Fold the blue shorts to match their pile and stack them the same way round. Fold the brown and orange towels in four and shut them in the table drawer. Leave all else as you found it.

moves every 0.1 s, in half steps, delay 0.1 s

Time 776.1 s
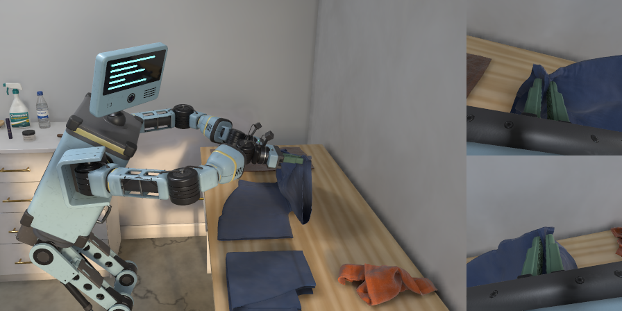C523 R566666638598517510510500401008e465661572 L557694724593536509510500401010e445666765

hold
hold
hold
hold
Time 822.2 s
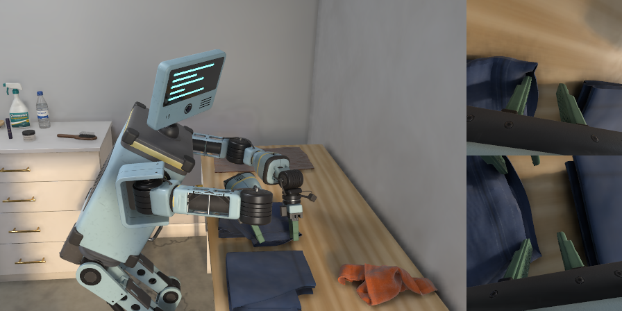C523 R529731604542586471510464407040e519665547 L561732609509593465509464407041e509678689

R502500474498500500500 L502502472498500500500
R503484482e494480487 L503484482498500500500
R501466492 L501466492
R500456498e495460495 L502456498
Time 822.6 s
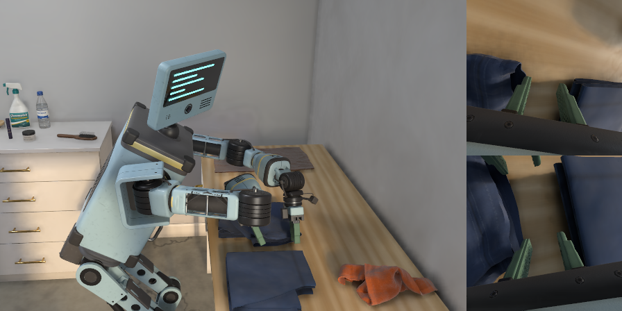C523 R529728600543586470510463407040e518661543 L561729605509593464509463408041e509677686

R498456500e494448499 L500456500
R489454506506500501500e492454497 L495452507506500501500e500484502
R477450517512500502500e491468493 L489450519514500502500e501458504
R470450522516500502500e491476491 L484450526516500502500e506448503
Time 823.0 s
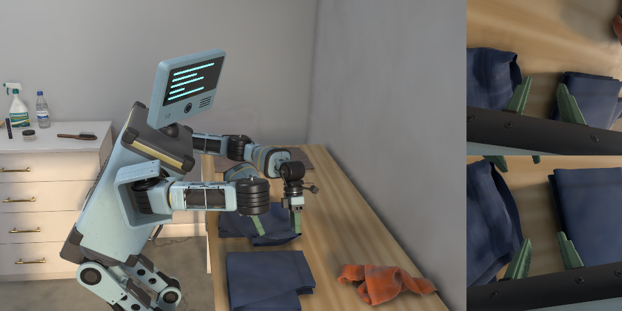C523 R526717602542587475510469406040e517652542 L560717607508595470510469405041e510671686

R470448522516500502500 L486442526516500500500
R470450522516500502500 L486448526516500502500
R475452518514500500500 L488450524516500502500
R484470512510500502500 L492470515510500502500
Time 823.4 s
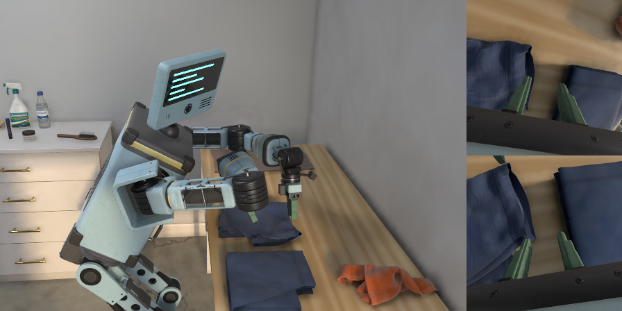C523 R520707606541590485510479403040e515647540 L557707612507598479510479403041e510661687

L495490503
hold
hold
hold
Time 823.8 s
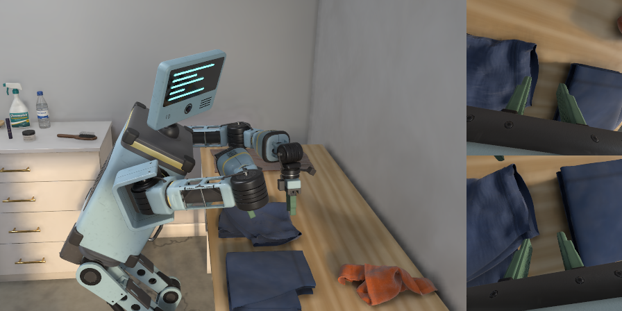C523 R520706607540590486511480403040e514647539 L557706613507598481510480403041e509660687

hold
R491504533499502504506 L497504532500500500506
R482510564499502508513 L494510562500500502512
R479512582498502510500e522496591 L494512580
R479512580498502510506 L492512576499502504507
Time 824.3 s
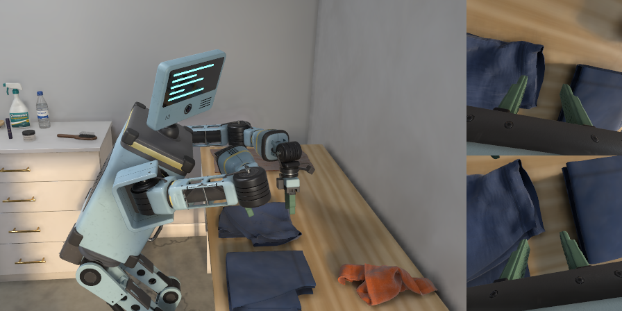C523 R517707615537592485510480403053e518647552 L556707621506598481510480403053e510662698

R478512576498502510500 L491510571
R478512574500502510506 L493510572499500504506
R480512578500502510500 L493512574
R480512578500502510507 L493512574502500502507
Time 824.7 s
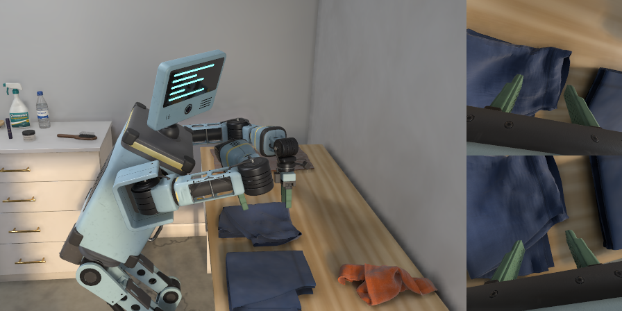C523 R512710634528595483510480403066e520649570 L554710639504598480510480403066e508664713

R478512576500502510500 L493512574502502502500
R478512574498502510500 L493514570499502504500
R483522568501502506500e492514566 L494522562
R488532563501500504500e491514559 L493530556502500502500
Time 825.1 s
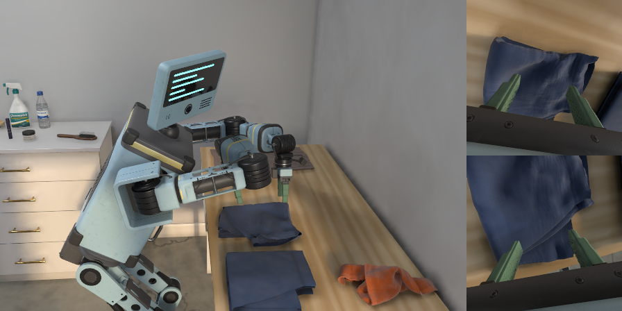C523 R508712648522596482510480403073e519652587 L552712653502598480510480403073e504667726

R493534558501500504500 L494534550
R491534557501500504500 L497536548
R491534557501500504500 L496536550502500500500
R491532555501500504500 L495534548
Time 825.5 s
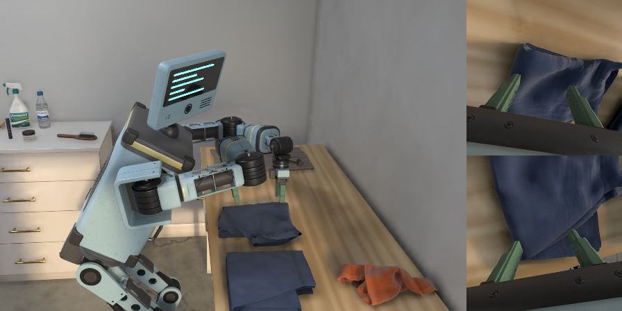C523 R505720661518597483510481402073e516658599 L551720664502598481510481402073e500670734

R495520534 L496522528
hold
hold
R500500498 L500500500
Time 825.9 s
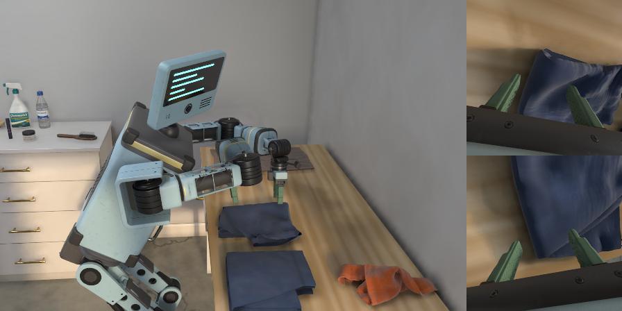C523 R505723667517597483510481402073e515660602 L551724669502598482510482402073e499672736

hold
R500500498 L502500498 B500502500
R503500492 L503500492 B499504500
R506500489 L506500489 B498506500
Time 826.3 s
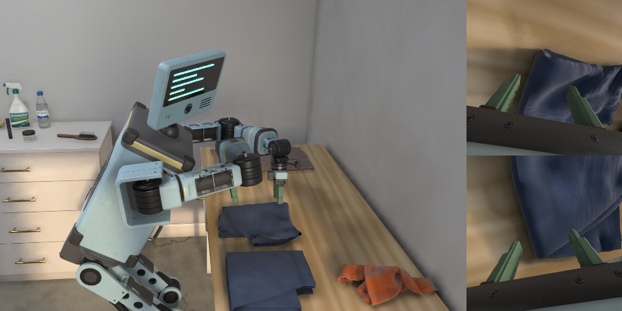C523 R505723667517597483510481402073e515660602 L551724669501598482510482402073e499672736

R506500485 L506498485 B497508500
R509500481 L507498479 B496510500
R510500477 L510500477 B496512500
R510500475 L512500476 B496513500
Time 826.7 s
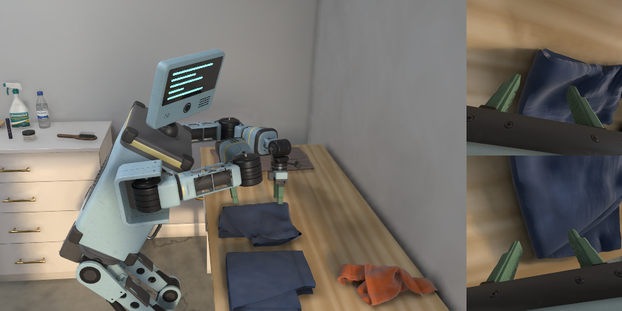C523 R505723667517597483510481402073e515660602 L551723669501598482510482402073e499672737

R512500474 L512500474 B496514500
R514500474 L512500474 B495514501
R512500474 L512500474 B495514501
R510500473e506490475 L510500473 B495514500
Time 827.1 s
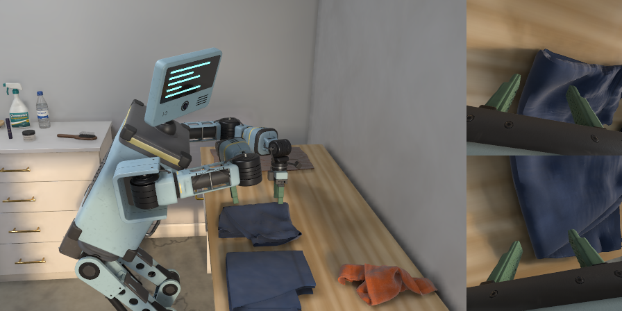C523 R505723667517597483511481402073e514659602 L551724669501598482510482402073e499672737

R510500475 L512500474 B496513500
R512500478500502500500 L512500478 B496512500
R509502479 L509502479 B496510500
R507500483 L506500485 B497509500
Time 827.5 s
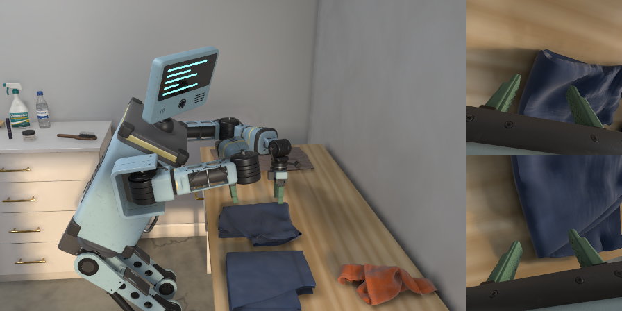C523 R505723667517597483510482402073e513658602 L551724669501598482510482402073e498672736

R504500488 L504500486 B498506500
R505500493 B499504500
L503500496
hold
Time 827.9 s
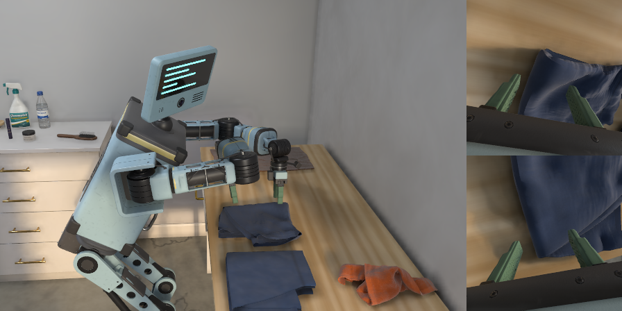C523 R505723668517597483510482402073e513658602 L551724670501598482510482402073e498672737

hold
hold
hold
R500514500 L500514500
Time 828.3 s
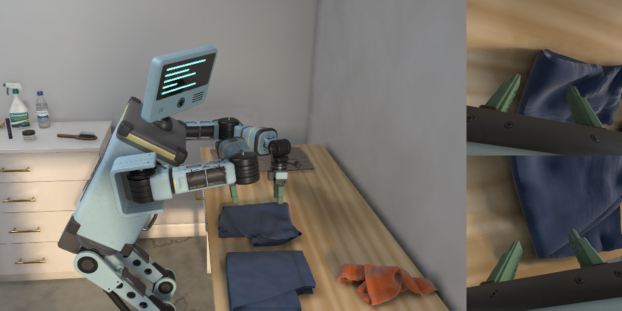C523 R505723668517597483510481402073e513658602 L551723669502598482510482402073e498672736

R500528500 L500526500
R500534502 L500532500
R502532502 L500530500
R500532500 L500532500
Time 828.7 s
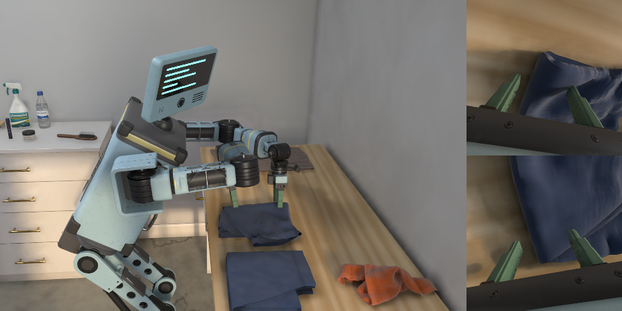C523 R505730668517597483510481402073e513662603 L551730669501598482510482402073e498675736

R500530500 L500530502
R500522500 L500524500
R500516500 L500514500
R500512500 L500512500
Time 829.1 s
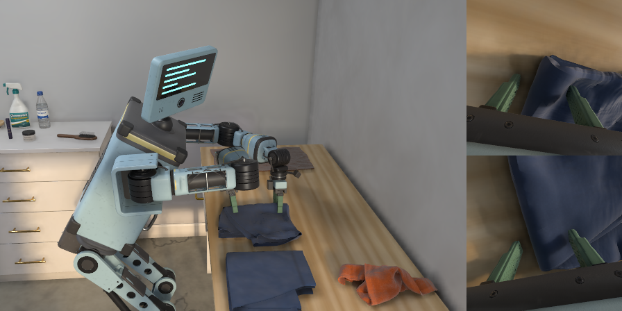C523 R505735668517597483510481402073e513665604 L551735669501598482510482402073e498677736

R500510500 L500512500
hold
hold
hold
R501506496496500499492 L501506496496500499492
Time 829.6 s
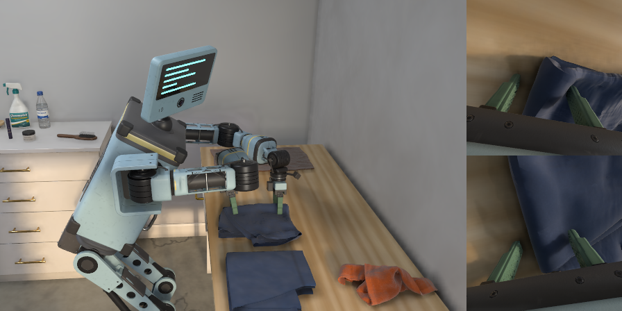C523 R504736668517597484510482402072e513666603 L551735670502598482510482402073e498678736

R501506492492500499484 L501506492492500499484
R502506488490500500500 L500506488490500500500
R502504484490500500491 L500504486490500500490
R503504482488500500500 L500506484490502500500
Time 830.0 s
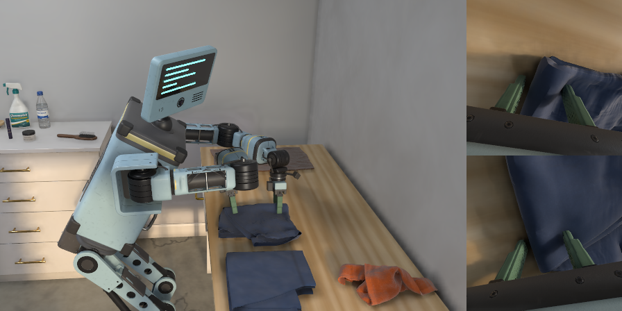C523 R504736667517596480510478403050e513666605 L551736669502598478510478403051e497679737

R502502484488500498491 L502504486488502498490
R502504484486500498500 L502506484486500498490
R504502486486500498490 L502504486486500500492
R504502486484500500500 L500506484484500500500
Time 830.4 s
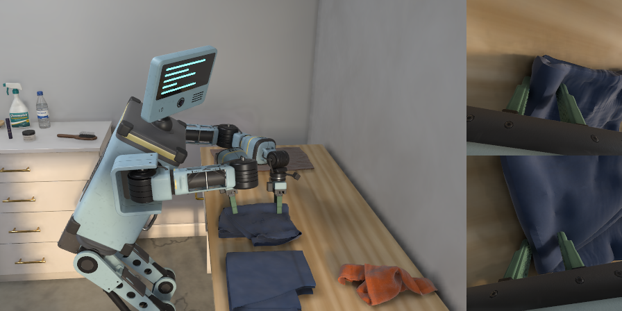C523 R505736665518594473510471405034e512665607 L551735667503596471510471405040e497681739

R502500488482500499490e492490527 L501506480480500499490
R502502488480500499490 L501508480478502499490
R503500492482500497500 L500508484480502499490
R503502494 L500510488486500500490
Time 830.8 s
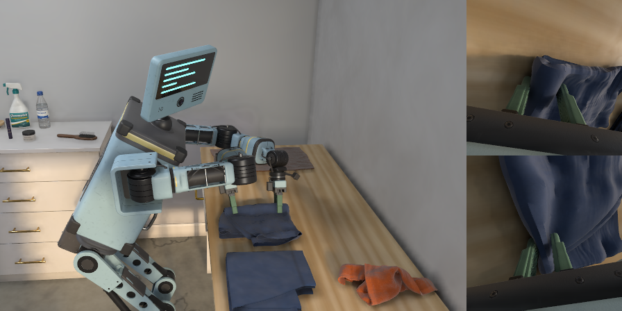C523 R505736663519590461509458410022e510664613 L551735665504592461510460409040e495683742

R503502494 L502510490492500501490
hold
R503502496498500502493 L501510492496502499490
L501508494498502500490
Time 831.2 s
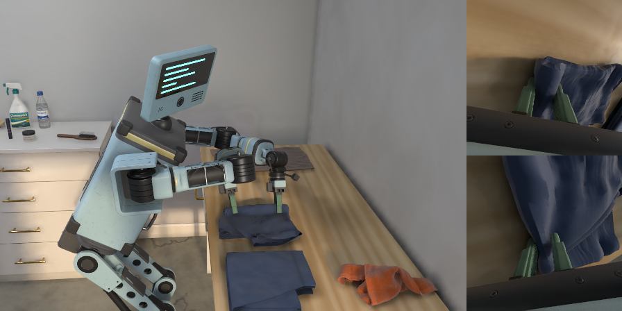C523 R505736662520589458509456411022e510664613 L551735664504590457510456411022e494685742

R500502498500500500500
L503504496498500500500
R502500500500500500492 L503504496498500500492
R502502500500500500492 L502504498498500500492
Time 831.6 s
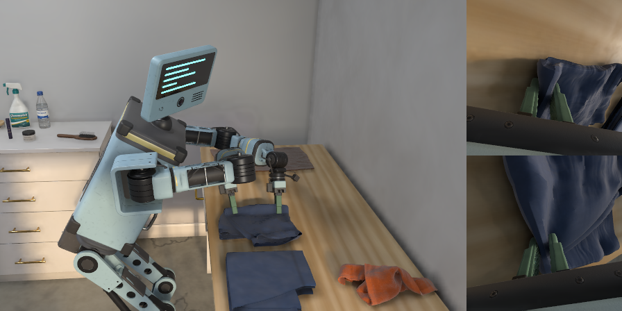C523 R505736662520588458509455411012e510664613 L551736664504590456509456411012e494685742

R500504500502500500495 L500504500500500500494
R500504500502500500495 L500504500500500500494
R500506500502500500495 L502504500502500500495
R500506500500500500495 L502508502502500500495
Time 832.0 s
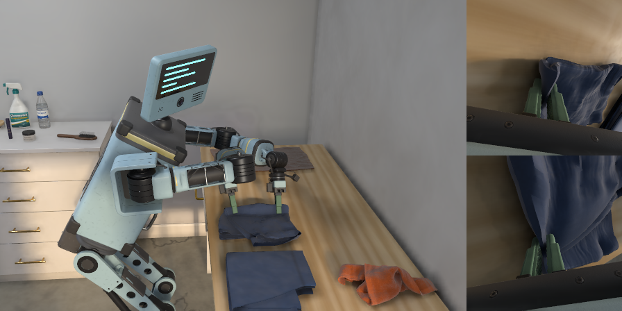C523 R505735662520588458509455411009e510664613 L551735663505589455509455411010e494685742

L502508502502500500495
L501508504502500500495
hold
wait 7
R500484498506500501500 L502488500506498501500
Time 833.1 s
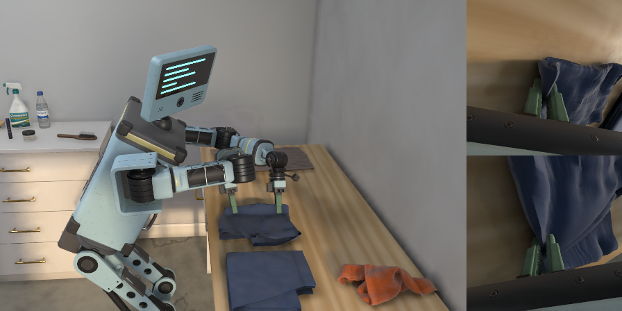C523 R505735662520588457509455411009e510664613 L551735663505589455509455411009e494685742

R501466494512500502500 L501468496510498502500
R502458490512500502500e507460467 L502458490512500502500
R500460486e502446476 L502458486508500501500
R500460484504500501500e499452478 L502460486506500499500e511470481
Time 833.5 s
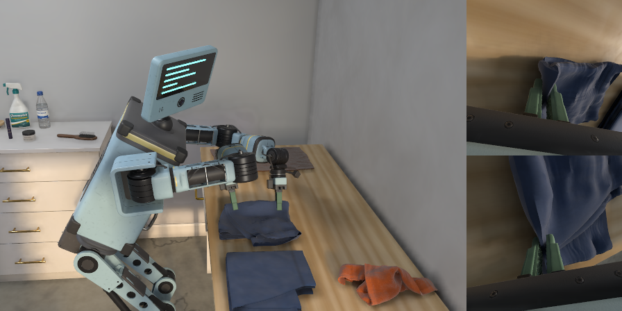C523 R505729660519591463510461408008e511656608 L551729662503592461510460409008e497680739

R502458484504502501500e500466472 L502458486506500499500e502476490
R502460484506502503500e502474472 L504458485e509468479
R500464484504500503500 L502466484506500503500
R502458484506500501500 L505454481506500501500
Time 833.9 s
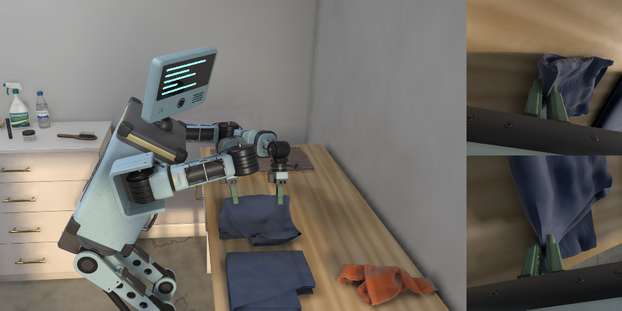C523 R506720657518592466509464407008e512650601 L552720659504593464510464407008e499673735

R501458480506500501500 L501460482508500501500
R503454478506500501500 L503454480508500499500
R503454480506500501500 L505452481508500499500
R503454480508500501500 L505454481508500501500
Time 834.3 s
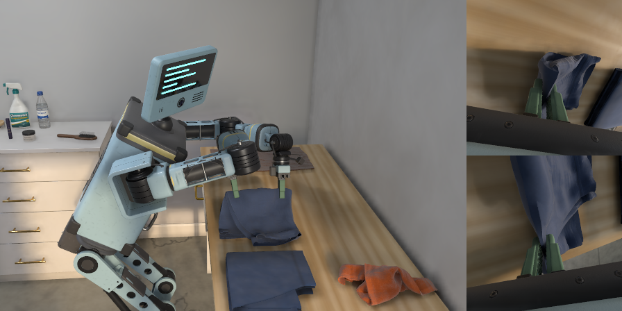C523 R506710652518594471510469406008e511645593 L552711654503595469510469405008e501667728

R503454480508500501500 L503454480506500501500
R503454480506500501500 L503454480506500501500
R501458482506500501500 L503456482508500501500
R502474490 L502472488
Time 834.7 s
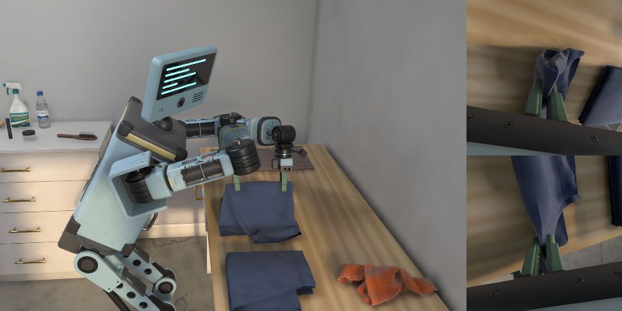C523 R507700648517595476510474404008e510641585 L553700650502597474510474404008e501660720

R501490496
hold
hold
hold
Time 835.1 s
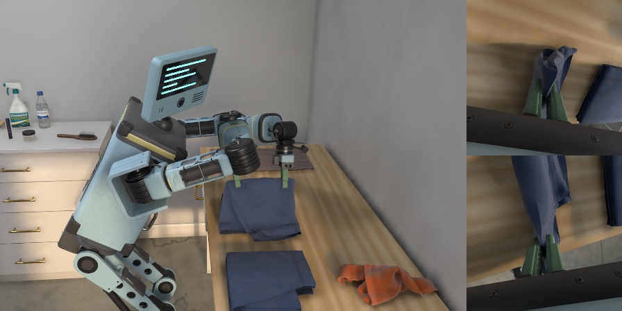C523 R507698647517596477510475404008e510640584 L553698649502597475510475404008e501659719

hold
hold
R503476494504498501500 L504474499504498501500
R506450489508496501500e489474468 L509448495508496499500
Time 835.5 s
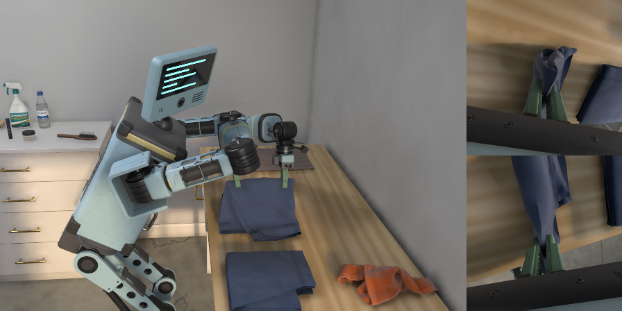C523 R507698647517596477510475404008e510640583 L553698649502597476510476404008e501658718

R507436483510496502500 L510434489510496500500
R506436485510496502500 L507438491510496502500
R508438487508496501500 L509438493508496501500
R510442487508494501500 L509442495508494499500
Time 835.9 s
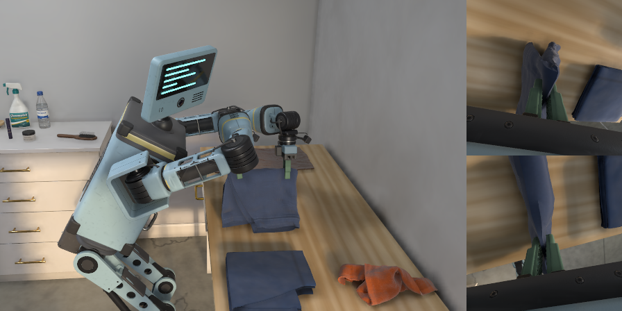C523 R509684644517597485513482402008e507634575 L555684647502598482513482403008e500649707

R510454485504486501500e484476473 L507454509506486499500
R512468486502478502500e480470475 L505468523502478500500
R514476490500474502500e485480479 L503476531500474500500
R513478492500474500500 L501476531500472500500
